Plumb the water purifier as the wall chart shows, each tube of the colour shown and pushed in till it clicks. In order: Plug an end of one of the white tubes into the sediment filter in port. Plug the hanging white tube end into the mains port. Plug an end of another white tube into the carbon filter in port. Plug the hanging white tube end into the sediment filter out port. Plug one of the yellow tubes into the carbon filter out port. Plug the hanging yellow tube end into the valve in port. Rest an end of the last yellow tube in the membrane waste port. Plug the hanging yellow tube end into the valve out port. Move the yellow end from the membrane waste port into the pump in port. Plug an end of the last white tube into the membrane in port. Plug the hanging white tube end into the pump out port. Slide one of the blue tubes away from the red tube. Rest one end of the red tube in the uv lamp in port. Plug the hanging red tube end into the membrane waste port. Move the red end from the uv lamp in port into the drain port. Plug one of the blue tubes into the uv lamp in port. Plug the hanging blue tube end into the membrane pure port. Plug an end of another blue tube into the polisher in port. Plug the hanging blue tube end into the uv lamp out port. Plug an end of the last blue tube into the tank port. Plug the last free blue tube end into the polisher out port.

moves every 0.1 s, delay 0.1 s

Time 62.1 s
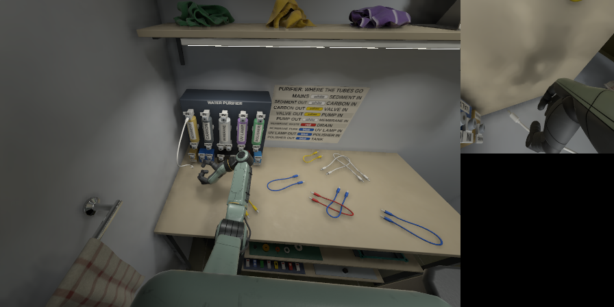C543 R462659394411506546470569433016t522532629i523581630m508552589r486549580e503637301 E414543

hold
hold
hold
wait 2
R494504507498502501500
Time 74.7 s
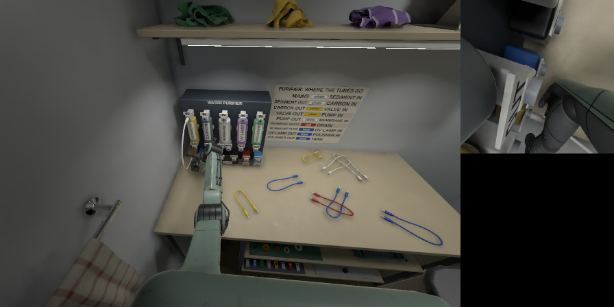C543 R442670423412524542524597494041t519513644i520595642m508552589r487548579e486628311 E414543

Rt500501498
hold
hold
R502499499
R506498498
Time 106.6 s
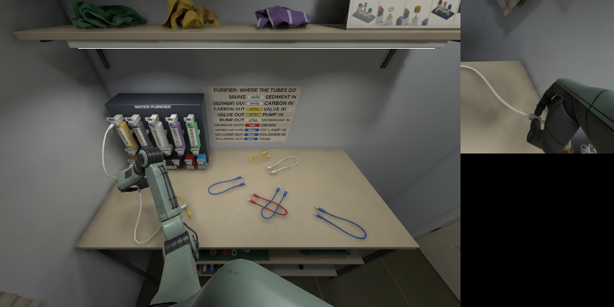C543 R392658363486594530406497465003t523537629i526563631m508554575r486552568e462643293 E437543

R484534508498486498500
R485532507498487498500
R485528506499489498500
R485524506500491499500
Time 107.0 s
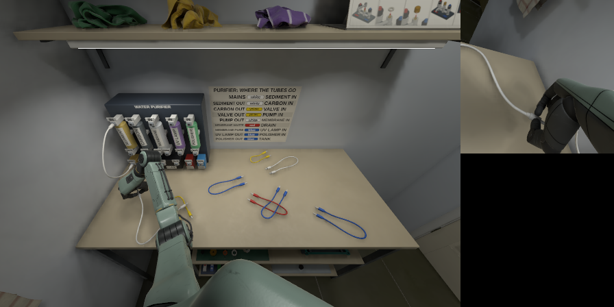C543 R384673366484596523416499446003t523537629i526563631m508554575r486552568e456636300 E437543

R485522506500492499500
R485518505500494499500
R485513505
R488508504500499500500t499509496
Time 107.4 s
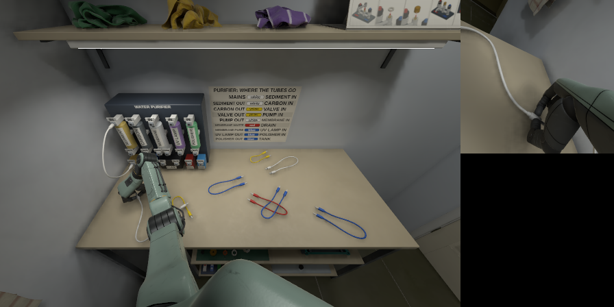C543 R377683368483597520424500436003t523537629i526563631m508554575r486552568e450626306 E437543

R492504502t499507497i502488491
Rt499505498i502489492r500500499
Rt499504498
Rt500505497i503488491
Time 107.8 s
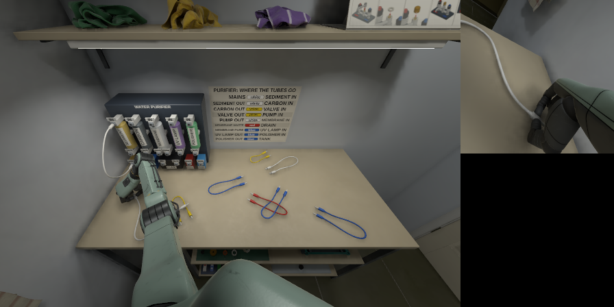C543 R373685369483597519424500435003t522537629i525563631m508554575r486552567e447621309 E437543

Rt500507496i503487490
R500501500t500509496i503485489
hold
Ri503486490
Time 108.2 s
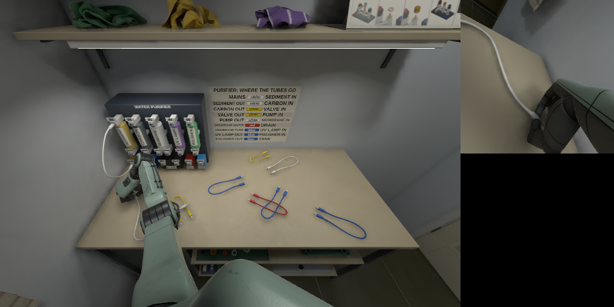C543 R373685369483597519424500435003t523537629i525563630m508554575r487552567e447621309 E437543

hold
hold
hold
hold
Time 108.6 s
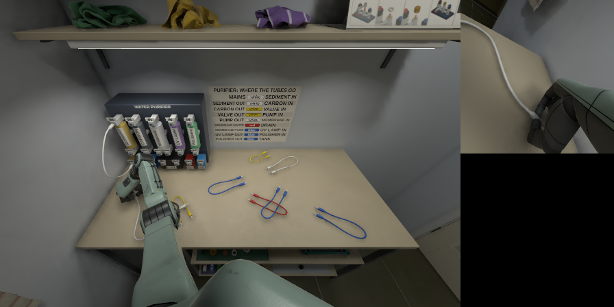C543 R373685369483597519424500435003t523537629i525563630m508554575r487552567e447621309 E437543

hold
hold
Rt500506498i502491494
Rt500501500i500498499
Rt500499500i500501500
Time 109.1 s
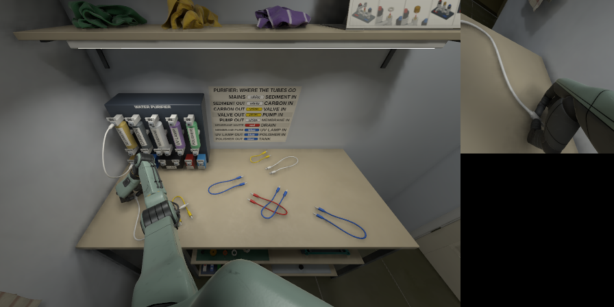C543 R373685369483597519424500435003t523537629i525563631m508554575r487552567e447621309 E437543

hold
Rt500499500i500501500
Rt500498500
Rt500495500i499504500
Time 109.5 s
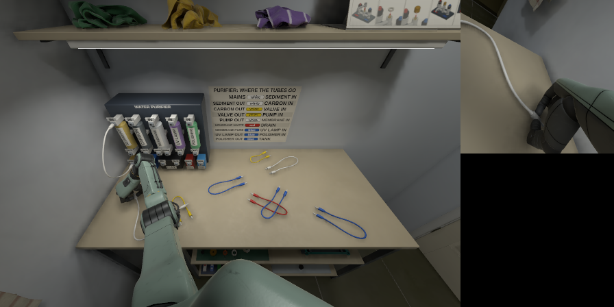C543 R373685369483597520424500435005t523536629i525565631m508554575r487552567e447621309 E437543

Rt500492500i499512499m500499506r500498505
Rt500494499i498516499m500497509r500498506
Rt500499500i499510500m500498509r500499508
Rt500503500i500502501m499500507r500499507
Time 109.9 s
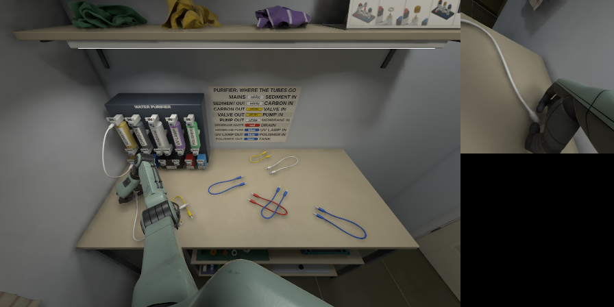C543 R373686369483597520424500435019t523528629i523579630m508552583r487550572e447621309 E437543

Rt500504500m499501505r500499506
Ri500498500
Rm500500502
R500498500
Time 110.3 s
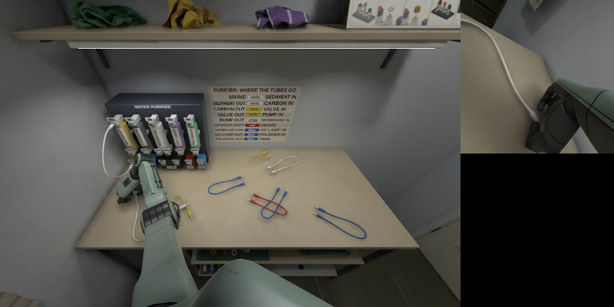C543 R373685369483597520424500435015t523531629i524579631m507553588r487549579e447621309 E437543

R500493500r500500501
R500487500
R500480499
R500477500t500501500
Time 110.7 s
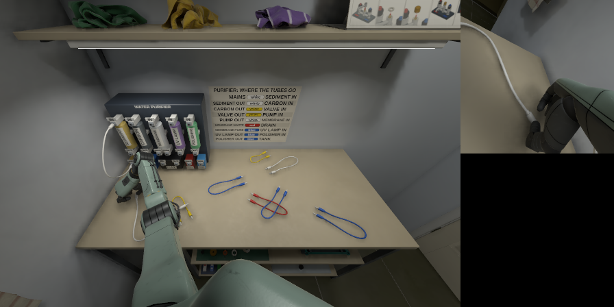C543 R373682369483597520424500435014t523532629i523578631m508552589r487549580e447622308 E437543

R500482500t500502500
R500488500t500502500
hold
hold
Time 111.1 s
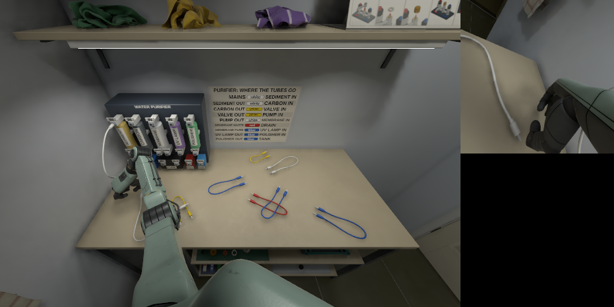C543 R373675369483597520424500435013t523534629i523578631m508552589r487549580e447622308 E437543

hold
hold
hold
hold
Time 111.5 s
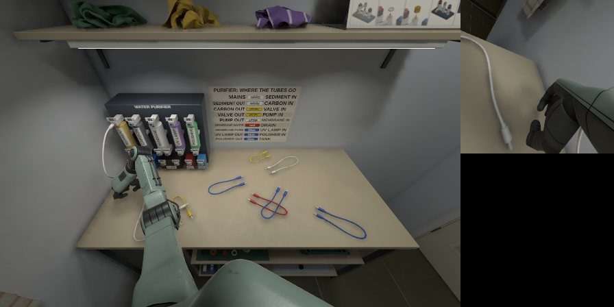C543 R373674369483597520424500435012t523534629i523578631m508552589r487549580e447622308 E437543

hold
hold
hold
hold
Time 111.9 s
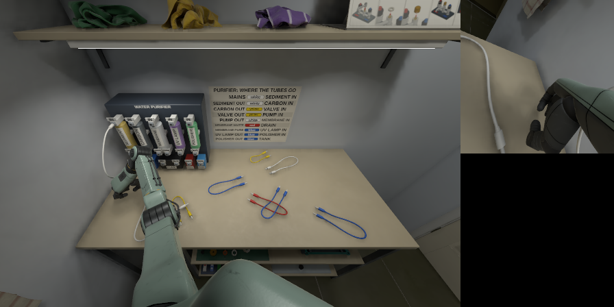C543 R373674369483597520424500435012t523534629i523578631m508552589r487549580e447622308 E437543

hold
hold
hold
hold
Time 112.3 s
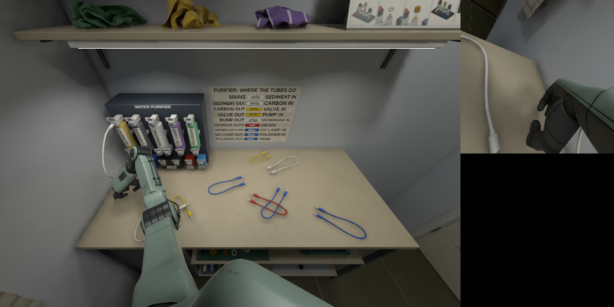C543 R373674369483597520424500435012t523534629i523578631m508552589r487549580e447622308 E437543

hold
hold
hold
hold
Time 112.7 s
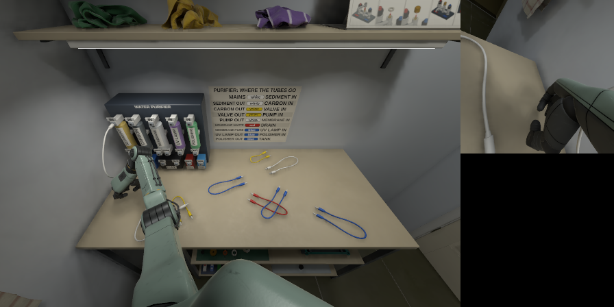C543 R373674369483597520424500435012t523534629i523578631m508552589r487549580e447622308 E437543

hold
hold
hold
hold
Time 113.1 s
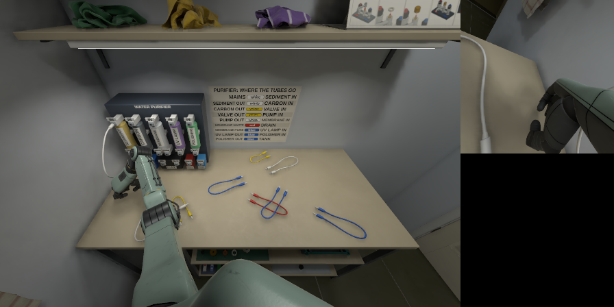C543 R373674369483597520424500435012t523534629i523578631m508552589r487549580e447622308 E437543

hold
hold
hold
hold
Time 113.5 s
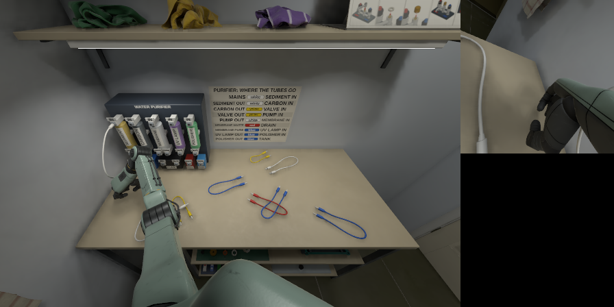C543 R373674369483597520424500435012t523534629i523578631m508552589r487549580e447622308 E437543

hold
hold
hold
hold
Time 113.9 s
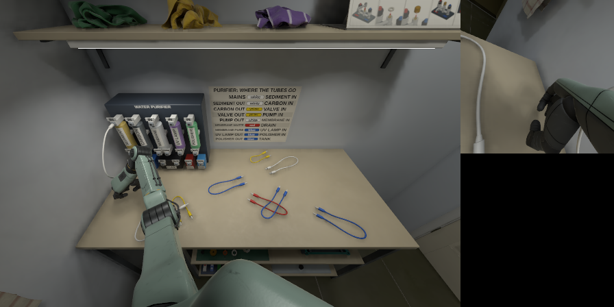C543 R373674369483597520424500435012t523534629i523578631m508552589r487549580e447622308 E437543

hold
hold
hold
hold
